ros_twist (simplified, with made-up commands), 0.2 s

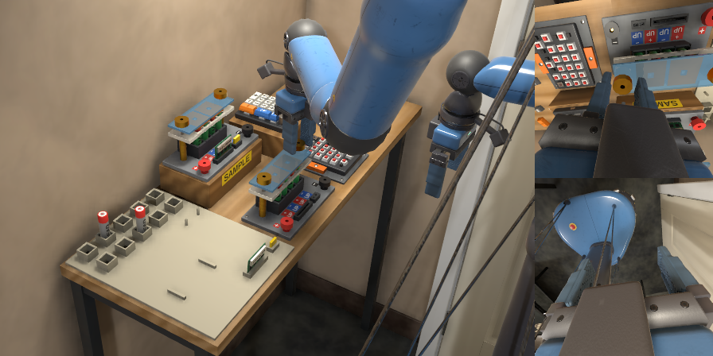R 151 -216 98, 0 0 -100, 0 -100 0, 94. L 429 -131 107, 0 0 -100, 23 97 0, 36. Base. Camera -169 864 876, 45 -67 -60, -82 -58 3

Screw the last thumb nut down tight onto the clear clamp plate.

right_twist: {linear: {x: 0.000, y: 0.000, z: 0.000}, angular: {x: 0.00, y: 0.00, z: 0.00}}
right_gripper: {position: 0.094}
left_twist: {linear: {x: 0.000, y: 0.001, z: -0.002}, angular: {x: 0.00, y: 0.00, z: 2.06}}
left_gripper: {position: 0.036}
cmd_vel: {linear: {x: 0.000, y: 0.000}, angular: {z: 0.00}}
